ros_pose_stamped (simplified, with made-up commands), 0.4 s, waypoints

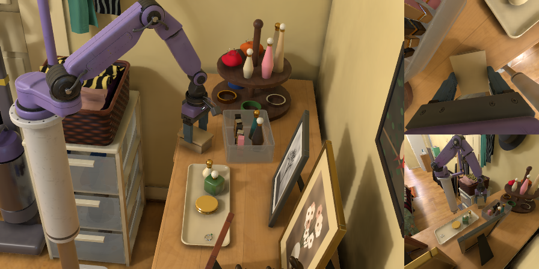R 451 139 50, -1 0 -100, -51 -86 0, 69. Camera 575 -1202 1062, -6 80 -60, 100 9 2
pose: {position: {x: 0.4512, y: 0.1387, z: 0.0501}, orientation: {x: 0.965, y: -0.263, z: -0.002, w: 0.001}}
gripper: {position: 0.0687}

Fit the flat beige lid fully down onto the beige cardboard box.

pose: {position: {x: 0.4531, y: 0.1369, z: 0.0380}, orientation: {x: 0.965, y: -0.264, z: -0.001, w: 0.000}}
gripper: {position: 0.0641}
